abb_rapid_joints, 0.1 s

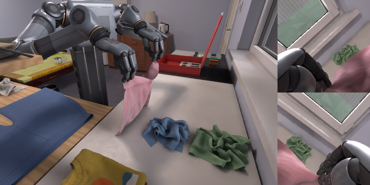R joints 37 48 -29 112 42 -67 29, 647 -149 1010, 19 8 -98, 91 37 21, 0, tips 17 46 121, 24 55 124, 6 54 123, -13 51 121. L joints 49 35 -52 121 14 -107 82, 559 54 1017, 19 4 -98, -94 -27 -20, 0, tips 13 -51 119, 24 -48 122, 6 -59 125, -13 -50 121. Torso joints 640. Base. Camera 1039 -415 1199, -69 55 -47, 62 78 0
T_ROB_R: MoveAbsJ [36.8,48.2,-29.5,111.9,42.2,-66.9,28.8], vmax, fine, tool0;
T_ROB_R: g_MoveTo 0.0;
T_ROB_R: Set_thumb [16.6,46.0,120.7];
T_ROB_R: Set_index [24.3,55.3,123.6];
T_ROB_R: Set_middle [5.6,54.3,123.3];
T_ROB_R: Set_ring [-13.0,51.4,121.0];
T_ROB_L: MoveAbsJ [49.2,35.0,-52.5,120.8,14.3,-107.4,81.6], vmax, fine, tool0;
T_ROB_L: g_MoveTo 0.0;
T_ROB_L: Set_thumb [13.2,-50.6,118.8];
T_ROB_L: Set_index [23.6,-48.3,122.1];
T_ROB_L: Set_middle [5.6,-58.5,125.3];
T_ROB_L: Set_ring [-12.8,-50.0,121.1];
Set_torso [640.1];
Set_base [0.0,0.0,0.0];

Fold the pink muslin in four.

T_ROB_R: MoveAbsJ [36.3,48.1,-29.8,111.8,41.6,-66.3,28.7], vmax, fine, tool0;
T_ROB_R: Set_thumb [21.8,71.9,106.2];
T_ROB_R: Set_index [22.3,37.6,115.4];
T_ROB_R: Set_middle [5.6,46.1,119.6];
T_ROB_R: Set_ring [-13.0,51.3,121.1];
T_ROB_L: MoveAbsJ [48.9,35.3,-53.1,120.7,14.0,-106.8,82.0], vmax, fine, tool0;
T_ROB_L: Set_thumb [21.3,-72.7,105.8];
T_ROB_L: Set_index [22.7,-34.8,115.0];
T_ROB_L: Set_middle [5.6,-46.4,119.0];
T_ROB_L: Set_ring [-12.9,-49.9,121.1];
Set_torso [664.4];
